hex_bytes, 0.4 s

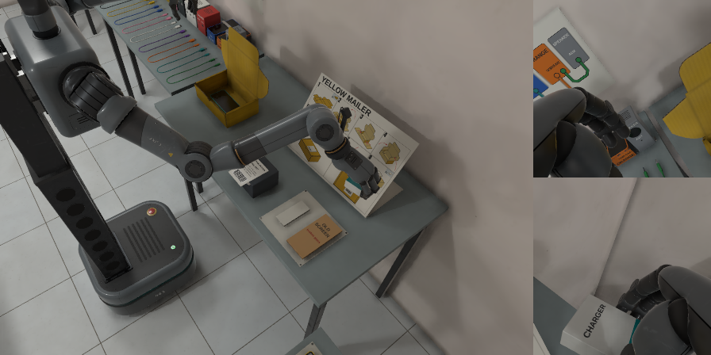R 267 862 663, 19 96 19, 74 -1 -68, 46, tips 18 14 124, 26 76 125, 6 77 124, -15 77 121. L -298 821 1428, 11 99 -2, -80 8 -60, 50, tips 17 -13 123, 27 -80 125, 6 -80 125, -16 -80 121. Base. Camera 1125, 1 79 61, 100 -1 0

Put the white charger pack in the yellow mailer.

94A24E9E08E08094D2AC08008008008008008008008008008008008008008008008008008007B1800800800800800800800800800800800800800800800
